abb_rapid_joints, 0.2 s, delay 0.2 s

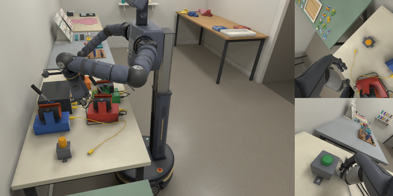R joints 60 67 -99 75 -140 58 -44, 495 -611 847, 25 -1 -97, -5 -100 0, 0, tips 15 40 124, 24 55 125, 6 55 125, -10 40 66, -21 39 59. L joints 89 70 -80 96 -81 112 -64, 441 372 1132, -24 -63 -74, 14 -78 61, 29, tips 15 -25 124, 23 -68 126, 6 -69 125, -10 -40 66, -22 -39 59. Torso joints 799. Base. Camera 395 1354 1711, -24 -82 -52, -96 26 4
T_ROB_R: MoveAbsJ [60.1,67.4,-98.9,74.9,-140.4,57.9,-44.0], vmax, fine, tool0;
T_ROB_R: g_MoveTo 0.0;
T_ROB_R: Set_thumb [15.0,40.3,123.6];
T_ROB_R: Set_index [23.8,55.0,125.2];
T_ROB_R: Set_middle [6.4,55.4,124.6];
T_ROB_R: Set_ring [-9.7,40.2,65.7];
T_ROB_R: Set_little [-21.3,39.0,59.3];
T_ROB_L: MoveAbsJ [88.8,70.0,-80.4,95.7,-80.5,111.6,-64.2], vmax, fine, tool0;
T_ROB_L: g_MoveTo 28.6;
T_ROB_L: Set_thumb [14.6,-24.9,124.3];
T_ROB_L: Set_index [23.3,-68.4,125.6];
T_ROB_L: Set_middle [6.1,-68.6,125.2];
T_ROB_L: Set_ring [-9.8,-40.3,65.8];
T_ROB_L: Set_little [-21.6,-39.2,59.2];
Set_torso [798.8];
Set_base [0.0,0.0,0.0];

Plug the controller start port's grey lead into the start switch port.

T_ROB_R: MoveAbsJ [60.7,64.5,-96.9,73.3,-132.8,70.9,-38.4], vmax, fine, tool0;
T_ROB_R: g_MoveTo 23.8;
T_ROB_R: Set_thumb [14.9,27.3,124.1];
T_ROB_R: Set_index [23.9,65.5,125.0];
T_ROB_R: Set_middle [6.4,65.8,124.9];
T_ROB_R: Set_ring [-9.9,40.1,66.2];
T_ROB_R: Set_little [-21.1,39.5,59.7];
T_ROB_L: g_MoveTo 29.0;
T_ROB_L: Set_thumb [14.0,-24.3,124.3];
T_ROB_L: Set_index [23.3,-69.3,125.6];
T_ROB_L: Set_ring [-9.8,-40.4,66.0];
T_ROB_L: Set_little [-21.0,-39.0,58.4];
